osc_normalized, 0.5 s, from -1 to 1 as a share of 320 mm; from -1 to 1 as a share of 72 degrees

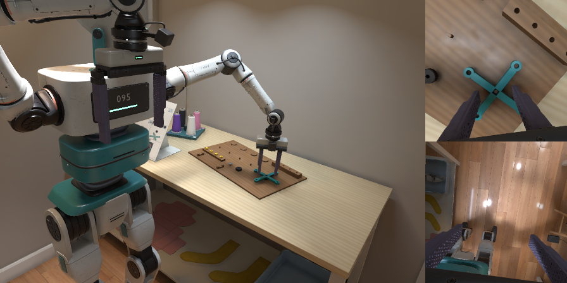R 410 -162 458, 0 0 -100, 0 -100 0, 128. L 363 591 47, 0 0 -100, 84 54 0, 62. Base. Camera 922 -547 701, -56 73 -39, 77 63 6

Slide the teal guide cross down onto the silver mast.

[0.000, 0.000, 0.000, 0.000, 0.000, 0.000, -1.00, -0.001, -0.001, -0.032, 0.000, 0.001, -0.007, 0.04, 0.000, 0.000, 0.000]
